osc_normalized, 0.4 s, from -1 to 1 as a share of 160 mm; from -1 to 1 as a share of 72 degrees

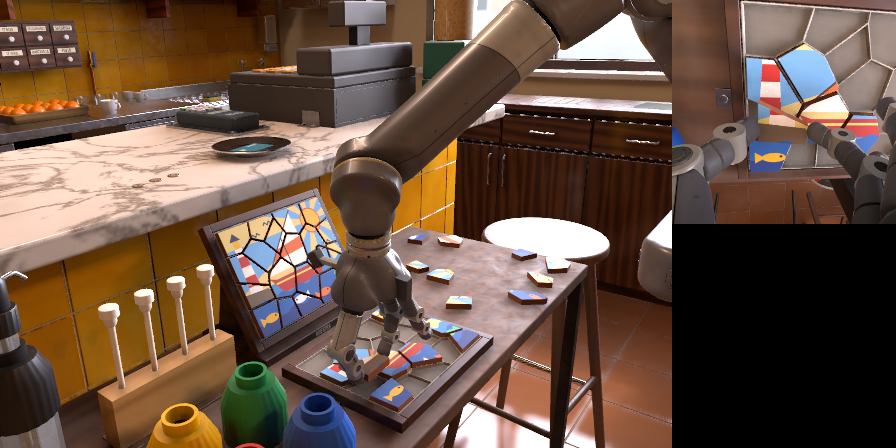R 430 457 59, 6 -9 -99, 1 -100 9, 47, tips 0 -37 175, 30 96 176, 0 33 178, -30 103 174. Base. Camera -15 1039 517, 62 -71 -33, -76 -65 -3

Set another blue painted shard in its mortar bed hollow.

[-0.032, 0.071, -0.013, -0.001, 0.004, 0.010, 0.58, 0.000, 0.000, 0.000, 0.000, 0.000, 0.000, 0.000, 0.000, 0.000, 0.000, 0.000, 0.000, 0.000, 0.000, 0.000]
